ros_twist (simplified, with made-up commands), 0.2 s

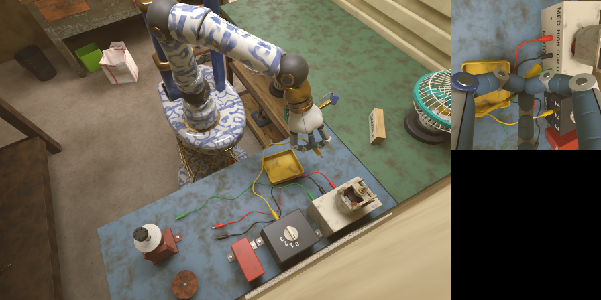R 491 198 163, 40 20 -89, 79 -57 23, 0, tips 0 -9 132, 5 3 131, -8 5 132. Base. Camera 713 -155 775, -47 18 -86, 45 89 -7

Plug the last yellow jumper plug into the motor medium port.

twist: {linear: {x: 0.072, y: 0.122, z: -0.127}, angular: {x: 0.17, y: -0.41, z: -0.48}}
gripper: {position: 0.000}
thumb: {thumb_x: 0.000, thumb_y: 0.000, thumb_z: 0.000}
index: {index_x: 0.000, index_y: 0.000, index_z: 0.000}
middle: {middle_x: 0.000, middle_y: 0.000, middle_z: 0.000}
cmd_vel: {linear: {x: 0.000, y: 0.000}, angular: {z: 0.00}}
